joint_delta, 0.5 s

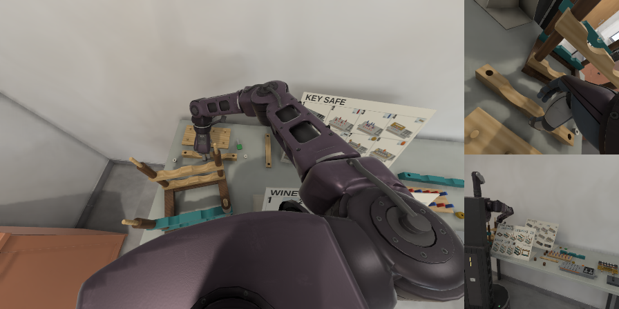R joints 75 8 -112 61 118 -73 -118, 443 10 49, 12 -3 -99, -94 30 -12, 38, tips 12 14 104, 20 64 105, 5 65 105, -8 34 55, -18 33 50. Torso joints 723. Base. Camera 113 -16 644, 44 -10 -89, -23 -97 0

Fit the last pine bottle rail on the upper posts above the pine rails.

R468474481434508512459486t500507500i500494500m500492500r500499500l500500499 B500500500
